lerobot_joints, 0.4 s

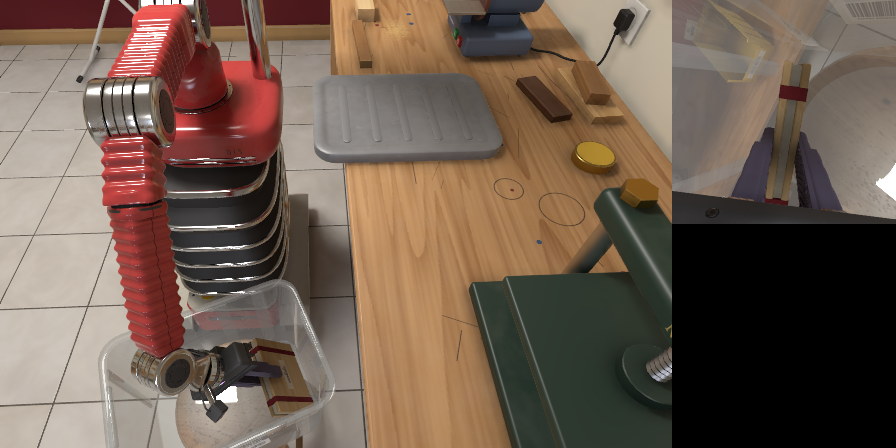R joints -3 77 65 40 58 -46, 639 182 555, -21 53 -82, 30 -77 -57, 23. Camera 968 302 1470, -63 3 -78, 5 100 1
{"j1.pos": -3.1, "j2.pos": 77.0, "j3.pos": 64.6, "j4.pos": 39.6, "j5.pos": 58.1, "j6.pos": -45.6, "grip.pos": 18}

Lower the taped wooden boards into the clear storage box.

{"j1.pos": -3.1, "j2.pos": 77.8, "j3.pos": 64.0, "j4.pos": 39.7, "j5.pos": 58.1, "j6.pos": -45.8, "grip.pos": 1}
